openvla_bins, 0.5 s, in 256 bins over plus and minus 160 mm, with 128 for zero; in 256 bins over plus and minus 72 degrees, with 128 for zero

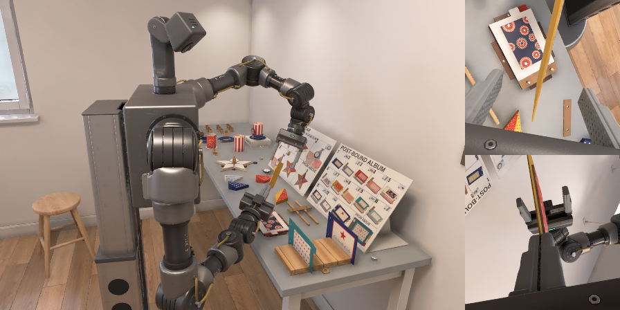R 126 122 1240, 45 -59 67, -88 -39 26, 0. L 200 26 1359, -38 93 2, -89 -37 27, 81. Base. Camera 731, 1 -94 -34

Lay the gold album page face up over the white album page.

130 156 129 134 109 170 1 133 117 129 128 128 128 255 128 128 128
